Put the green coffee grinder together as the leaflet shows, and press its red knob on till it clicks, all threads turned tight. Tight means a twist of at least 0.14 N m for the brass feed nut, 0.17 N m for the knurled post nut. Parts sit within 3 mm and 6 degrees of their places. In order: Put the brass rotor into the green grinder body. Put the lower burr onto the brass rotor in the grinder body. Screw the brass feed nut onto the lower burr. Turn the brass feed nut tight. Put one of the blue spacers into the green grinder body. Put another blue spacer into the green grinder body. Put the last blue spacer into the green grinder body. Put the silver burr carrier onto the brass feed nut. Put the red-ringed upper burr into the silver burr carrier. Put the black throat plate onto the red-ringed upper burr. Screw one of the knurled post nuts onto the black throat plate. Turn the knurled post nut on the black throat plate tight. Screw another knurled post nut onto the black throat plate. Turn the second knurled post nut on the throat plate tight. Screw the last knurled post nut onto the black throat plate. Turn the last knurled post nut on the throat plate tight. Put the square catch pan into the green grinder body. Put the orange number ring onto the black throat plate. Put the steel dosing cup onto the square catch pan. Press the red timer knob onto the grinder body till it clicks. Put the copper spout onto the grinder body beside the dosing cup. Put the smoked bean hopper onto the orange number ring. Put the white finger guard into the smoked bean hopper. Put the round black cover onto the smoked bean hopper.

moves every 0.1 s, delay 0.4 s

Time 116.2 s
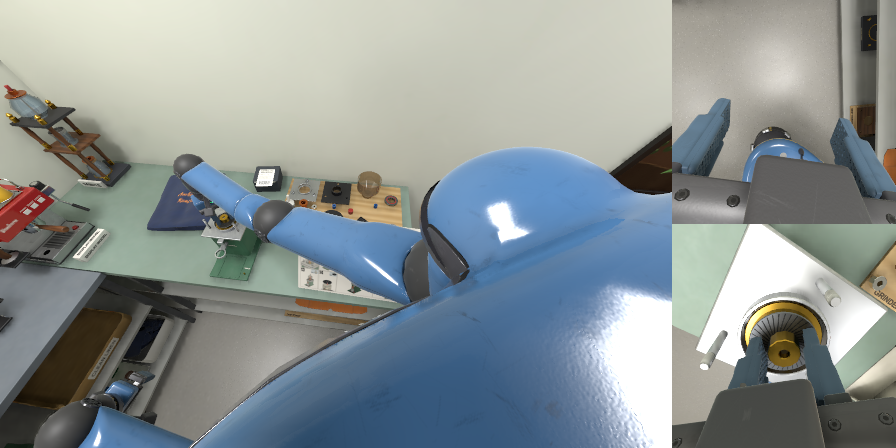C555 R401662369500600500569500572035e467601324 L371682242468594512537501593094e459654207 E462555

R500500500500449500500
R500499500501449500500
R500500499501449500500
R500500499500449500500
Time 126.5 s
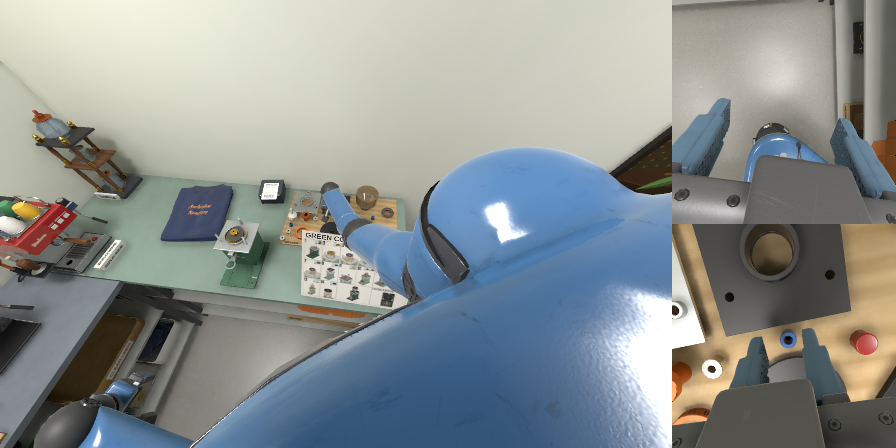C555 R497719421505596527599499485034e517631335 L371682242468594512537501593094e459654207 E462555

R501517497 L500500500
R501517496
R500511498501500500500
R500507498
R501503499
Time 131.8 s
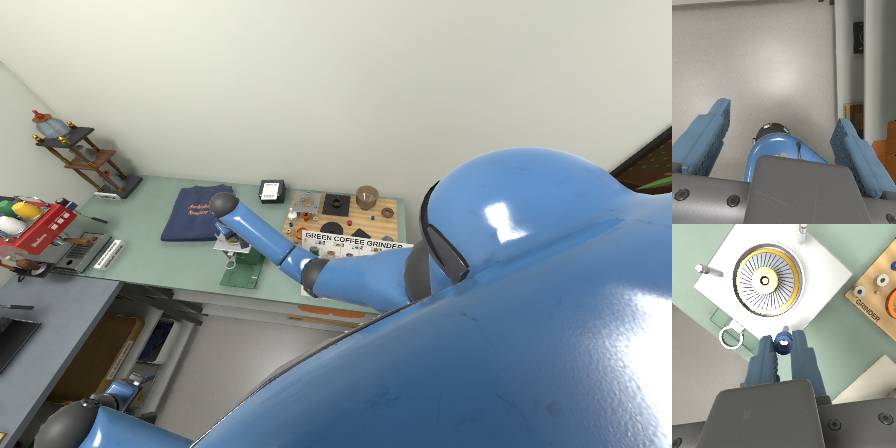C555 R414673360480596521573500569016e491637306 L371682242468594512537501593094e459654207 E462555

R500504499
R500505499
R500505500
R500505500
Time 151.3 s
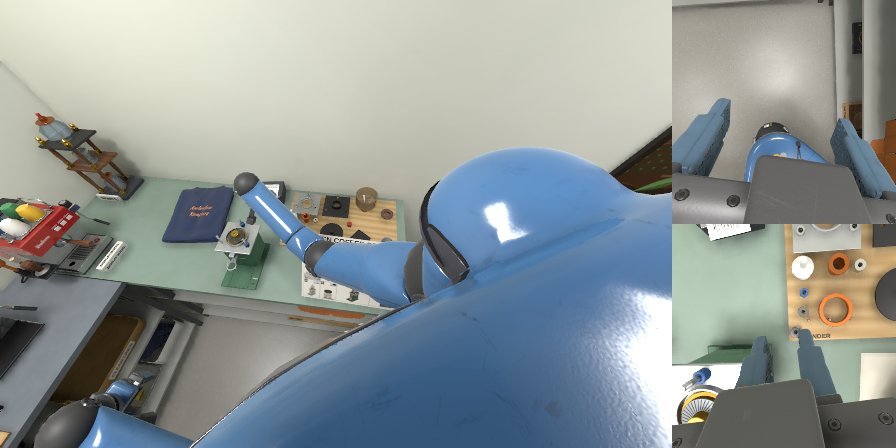C555 R440675395500592538600500502027e496635317 L371682242468594512537501593094e459654207 E462555

R548509511499499499500
R548510511499498499500
R548510511
R548509511500499500500
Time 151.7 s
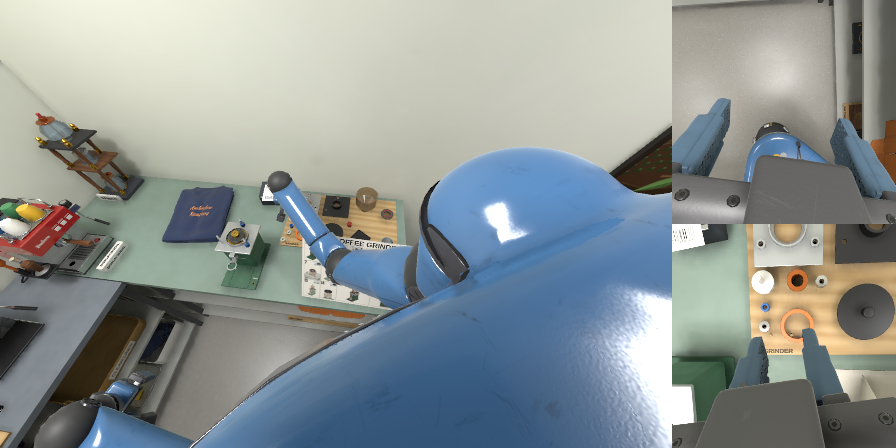C555 R461679400498593537600500504034e508641315 L371682242468594512537501593094e459654207 E462555

R548510511499498500500
R548511511
R547513511499499499500
R546515511499498499500
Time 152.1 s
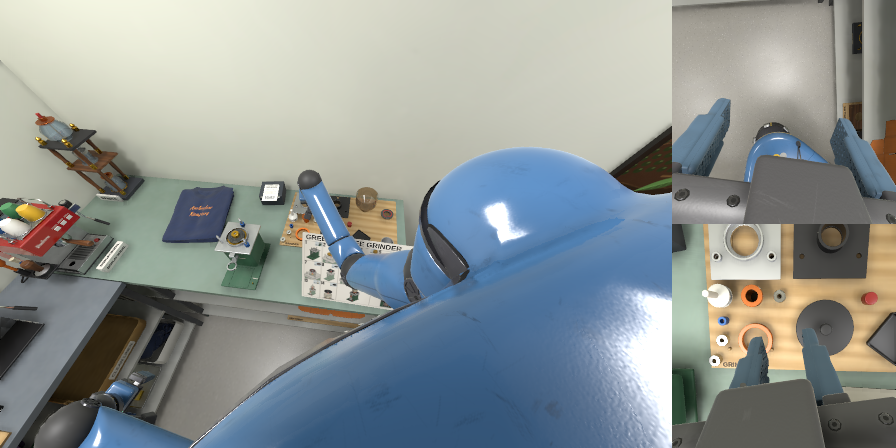C555 R483683405498593536600500507034e518645313 L371682242468594512537500593094e459654207 E462555

R542520510500498500500
R535524507500499500500
R521521504500499500500
R508515502
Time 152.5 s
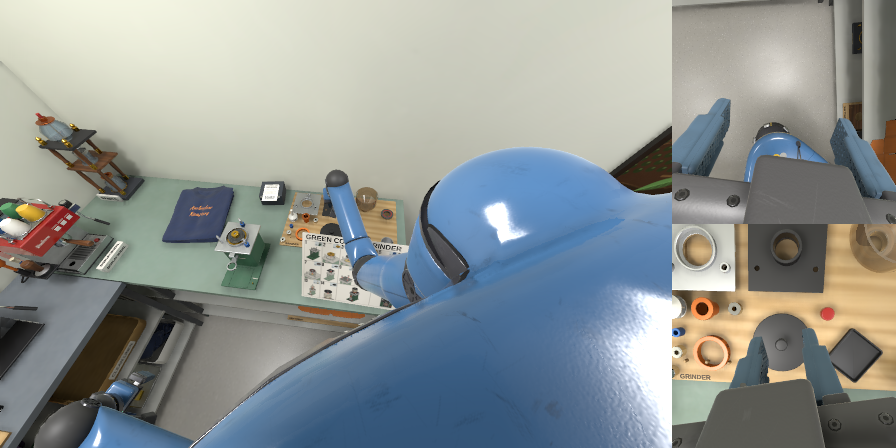C555 R504689410497594535600500510034e526646313 L371682242468594512537501593094e459654207 E462555

R502508500
R500503500
R500501500
hold
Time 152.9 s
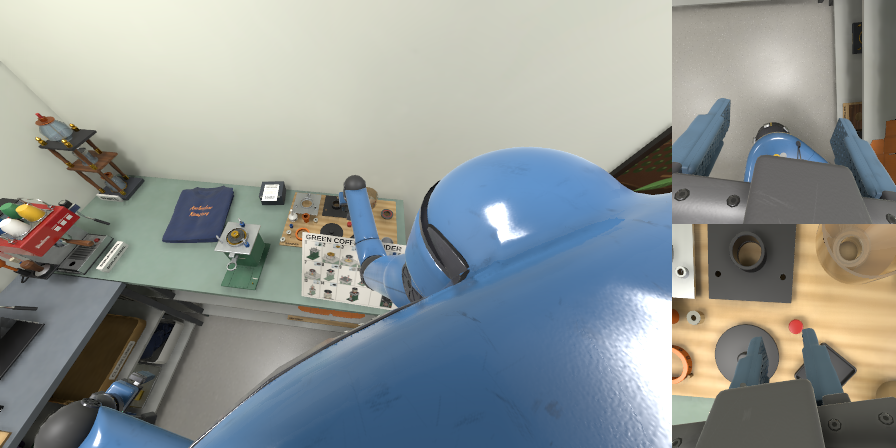C555 R514698412496594534599500512034e529646313 L370682242468594512537501593094e459654207 E462555

hold
B501501500
B505505500
B511511500
B517517500
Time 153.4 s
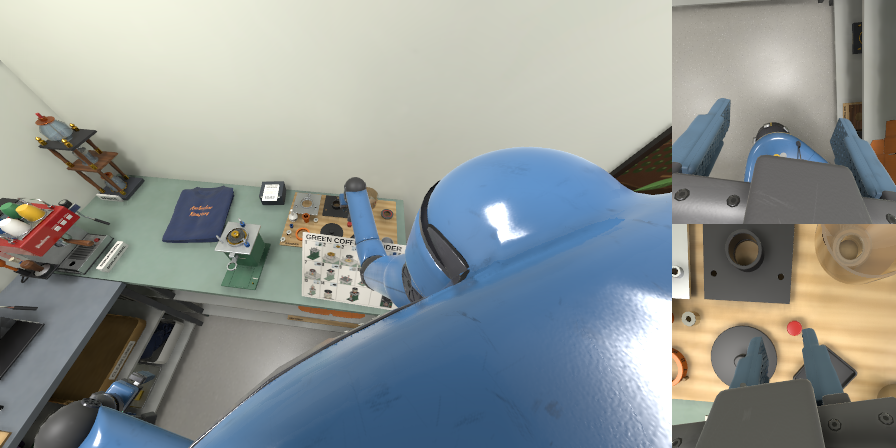C555 R514699412496594535599500512034e530646313 L371682242468594512537501593094e459654207 E462555

B522522500
B526526499
B530530499
B532533500
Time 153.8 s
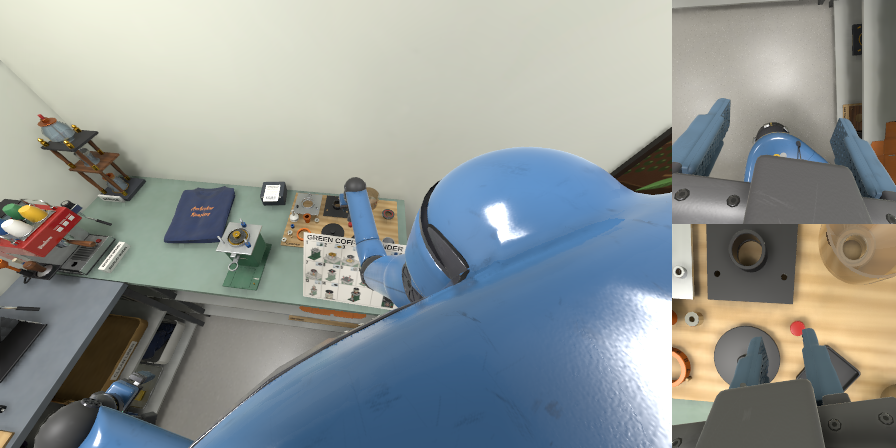C555 R513699413495594535599501512034e526647314 L370681242467594512537501593094e456654208 E462555

B534534500
B535535499
B536536499
B535536500
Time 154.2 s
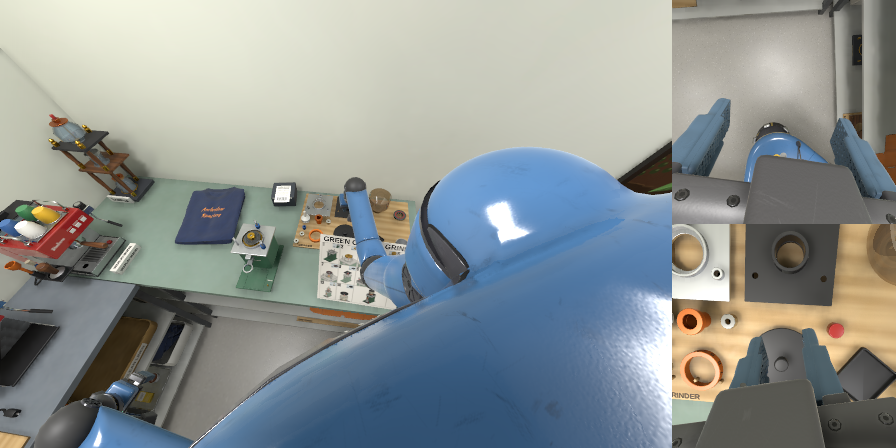C555 R514699412496594535599500512034e527646313 L371682242468594512537501593094e456654207 E462555

B534534500
B532532499
B529529499
B524525500
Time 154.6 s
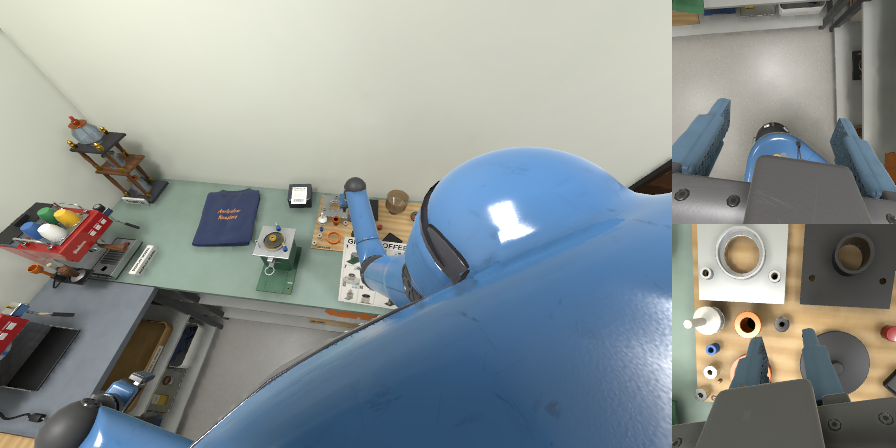C555 R514699412496594535599500512034e527646314 L371682242468594512537501593094e456654207 E462555

B520520500
B515515500
B510510500
hold
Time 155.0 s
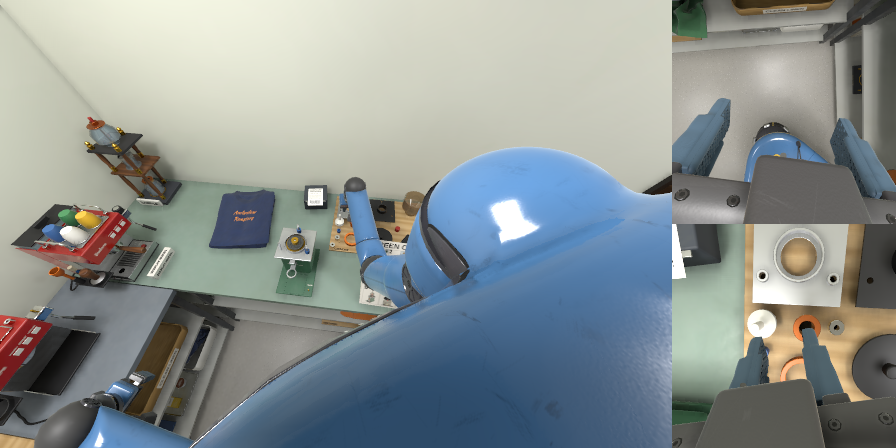C555 R515699412496594535599500512034e529646313 L371682242468594512537500593094e458654207 E462555

hold
hold
hold
hold
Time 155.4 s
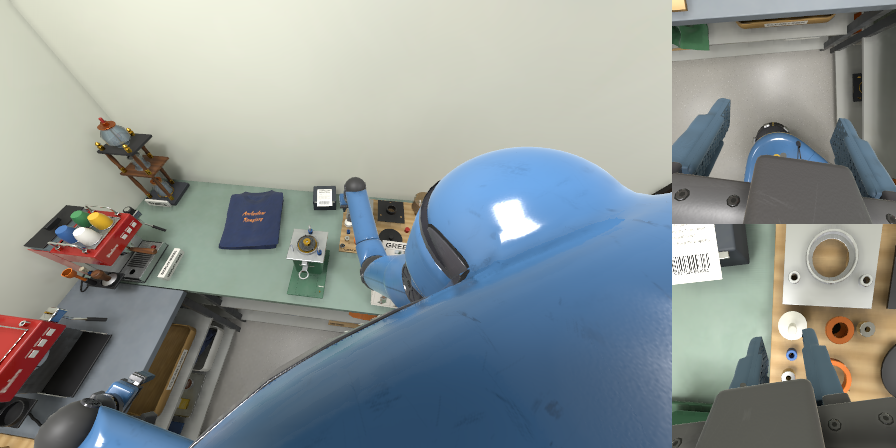C555 R515699412496594535599500511034e531646313 L371682242468594512537500593094e460654207 E462555

hold
R498507496500501500500 B500500500
R500515491500502500500
R501525486500503500500
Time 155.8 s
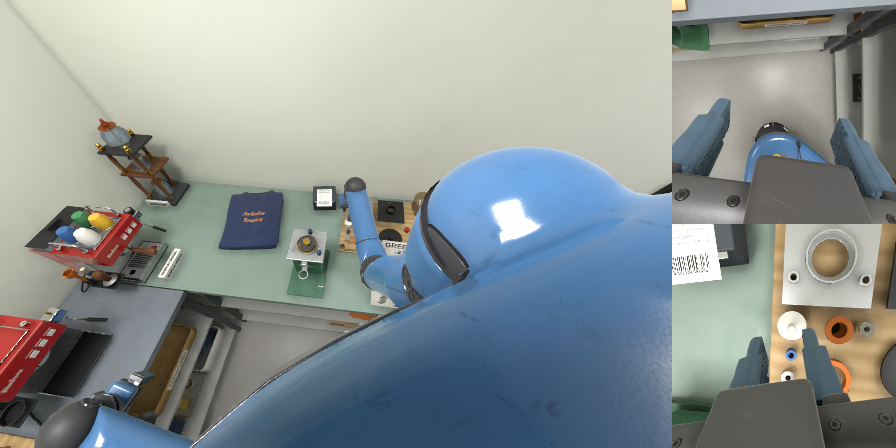C555 R514699413496594535599500511034e529646313 L370682242468594512537501593094e458654207 E462555

R501533483500504500500
R501536484499505500500
R500533489500504500500
R499524494500502500500
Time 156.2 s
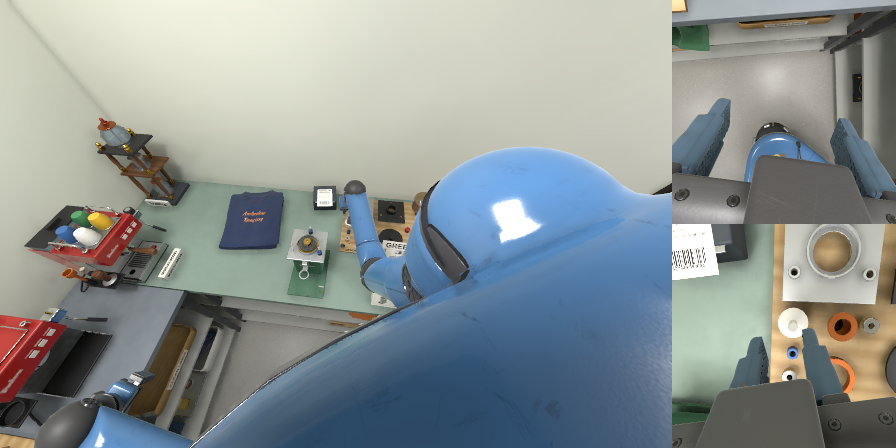C555 R515704410497594535600500509034e530648310 L371682242468594512537501593094e460654207 E462555

R499514497
R500506500
R501502500
hold
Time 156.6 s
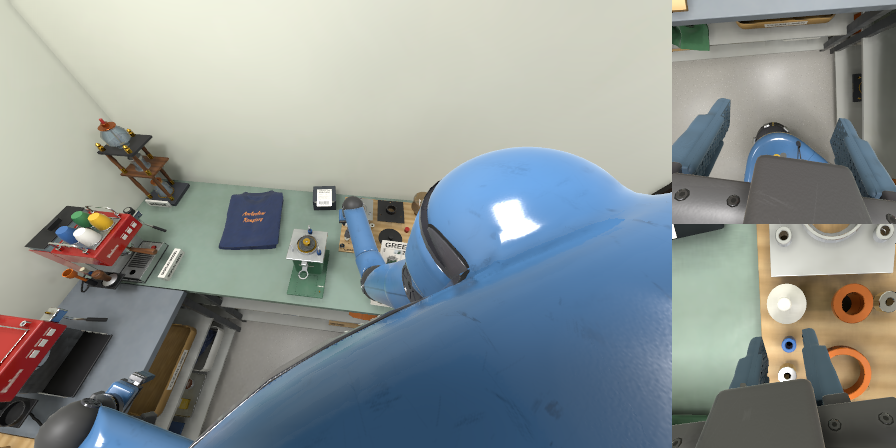C555 R514719404499594534600500503034e530649307 L371682242468594512537501593094e459654207 E462555

hold
hold
hold
R500507500
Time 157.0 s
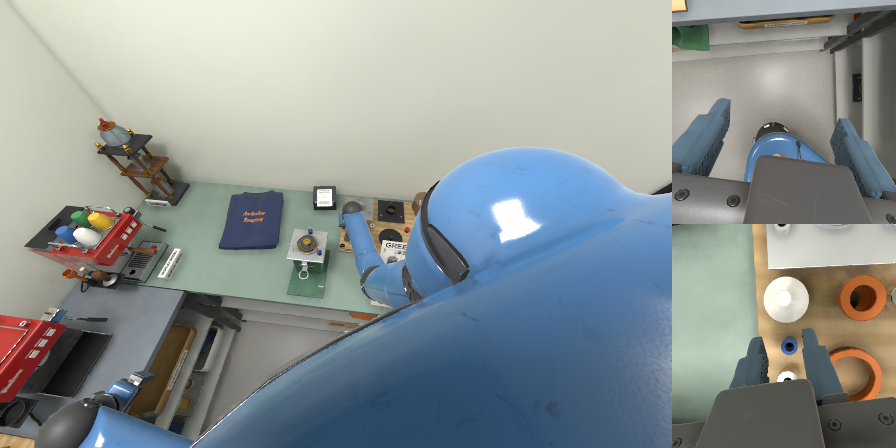C555 R515722404499594534600500503034e530649307 L371682242468594512537501593094e459654207 E462555

R500514499
R501517499
R501516499
R500512499
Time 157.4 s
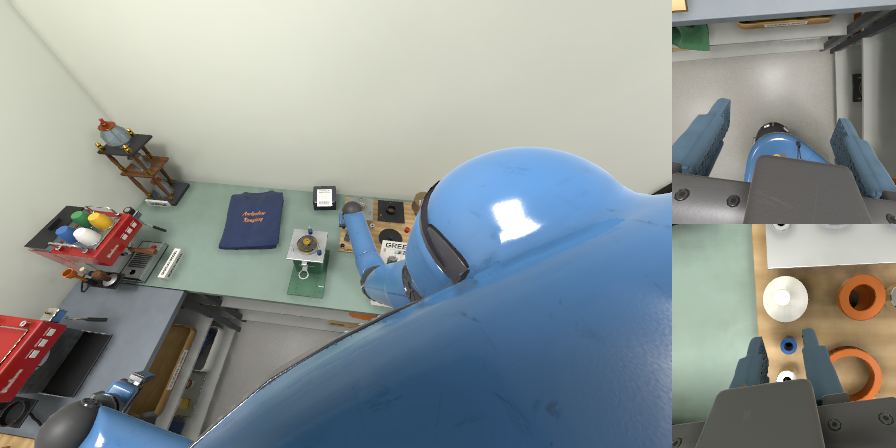C555 R515723404499594534600500503034e530649307 L371682242468594512537501593094e459654207 E462555

R500508499
R500503500
hold
hold
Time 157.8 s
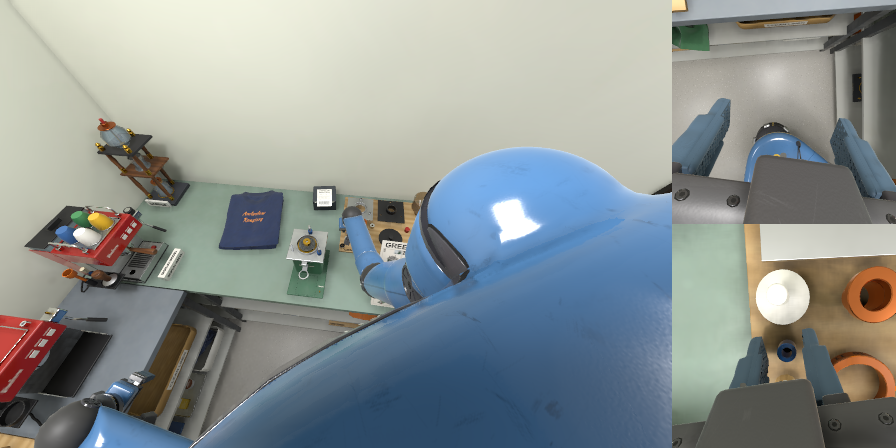C555 R515730403499594534600500503034e529648309 L371682242468594512537501593094e459654207 E462555

R500500500500500500475
hold
hold
hold
hold
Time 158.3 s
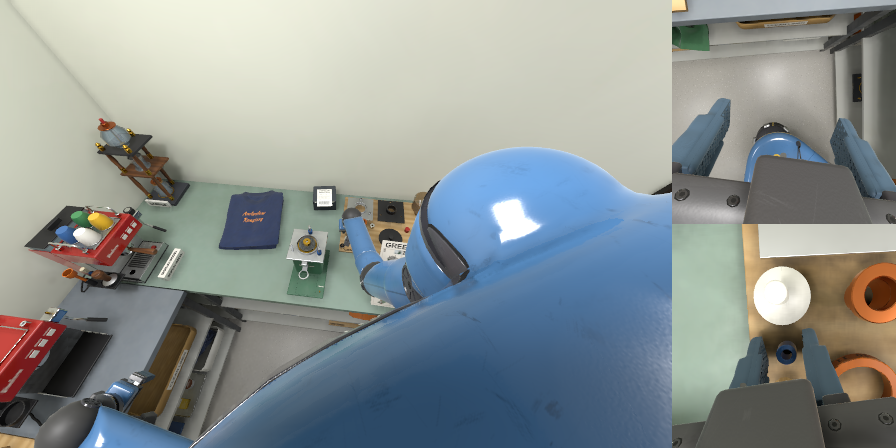C555 R515731403499594534600500503034e529648309 L371682242468594512537501593094e459654207 E462555

hold
hold
hold
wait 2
R500495500
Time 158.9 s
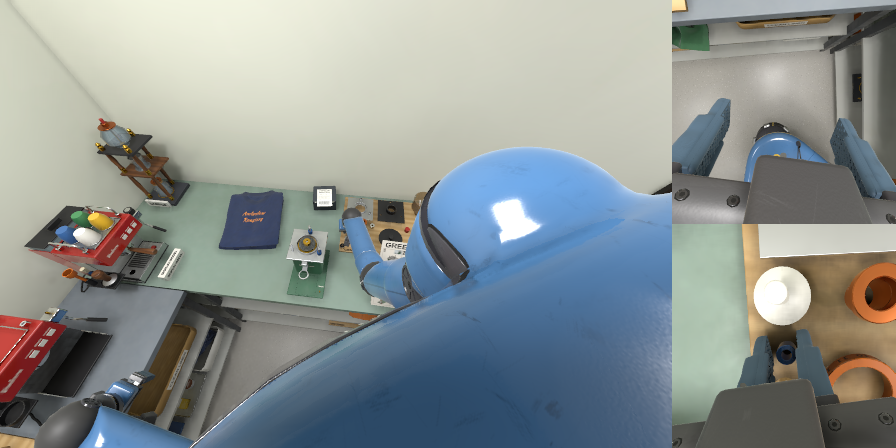C555 R515731403499594534600500503017e529648310 L371682242468594512537501593094e459654207 E462555

R500487500500499500500
R499481498499495499500
R497477496498488498500
R493474493497484498500
R490473491497483498500
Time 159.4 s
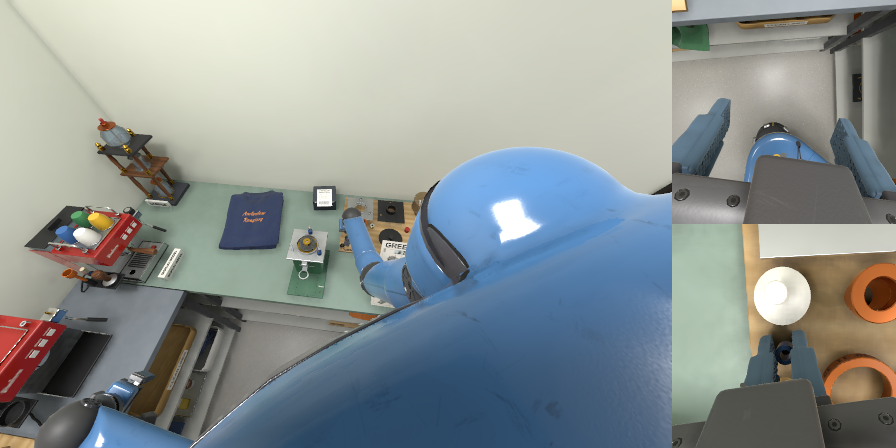C555 R515729403499594534600500503017e529648308 L371682242468594512537501593094e459654207 E462555

R487472489497482498500
R485472486497482498500
R483471485497482499500
R482472484497482499500
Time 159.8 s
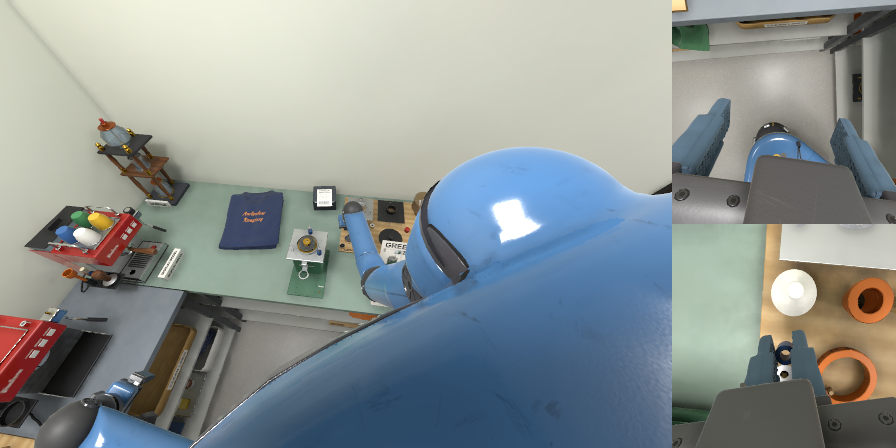C555 R512718401495595531598498522017e530650305 L371682242468594512537501593094e459654207 E462555

R482472483497482499500
R482473483498482500500
R481474483499482500500
R480474483499482500500
